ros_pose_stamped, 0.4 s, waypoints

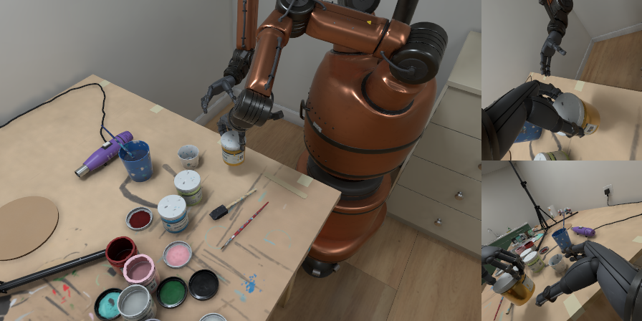R 503 -4 133, 4 96 -27, 100 -6 -7, 81, tips 13 -10 103, 18 89 104, 3 90 105, -11 90 102. L 485 148 129, 0 -1 -100, -33 94 -1, 64, tips 12 1 106, 17 -75 106, 3 -77 105, -11 -74 103. Camera 599 828 784, -13 -67 -74, -98 19 0
right_pose: {position: {x: 0.5028, y: -0.0043, z: 0.1334}, orientation: {x: -0.594, y: -0.532, z: -0.421, w: 0.432}}
right_gripper: {position: 0.0806}
right_thumb: {thumb_x: 0.0125, thumb_y: -0.0103, thumb_z: 0.1033}
right_index: {index_x: 0.0178, index_y: 0.0890, index_z: 0.1043}
right_middle: {middle_x: 0.0033, middle_y: 0.0896, middle_z: 0.1053}
right_ring: {ring_x: -0.0105, ring_y: 0.0899, ring_z: 0.1022}
left_pose: {position: {x: 0.4852, y: 0.1476, z: 0.1289}, orientation: {x: 0.169, y: -0.986, z: 0.004, w: 0.002}}
left_gripper: {position: 0.0643}
left_thumb: {thumb_x: 0.0124, thumb_y: 0.0007, thumb_z: 0.1056}
left_index: {index_x: 0.0172, index_y: -0.0751, index_z: 0.1056}
left_middle: {middle_x: 0.0027, middle_y: -0.0774, middle_z: 0.1054}
left_ring: {ring_x: -0.0111, ring_y: -0.0736, ring_z: 0.1026}

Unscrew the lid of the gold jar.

right_pose: {position: {x: 0.4967, y: 0.0224, z: 0.1139}, orientation: {x: -0.563, y: -0.561, z: -0.416, w: 0.442}}
left_pose: {position: {x: 0.4823, y: 0.1349, z: 0.1303}, orientation: {x: 0.019, y: -1.000, z: 0.003, w: 0.002}}
left_gripper: {position: 0.0494}
left_thumb: {thumb_x: 0.0120, thumb_y: -0.0354, thumb_z: 0.1029}
left_index: {index_x: 0.0166, index_y: -0.0538, index_z: 0.1036}
left_middle: {middle_x: 0.0031, middle_y: -0.0648, middle_z: 0.1034}
left_ring: {ring_x: -0.0104, ring_y: -0.0690, ring_z: 0.1024}
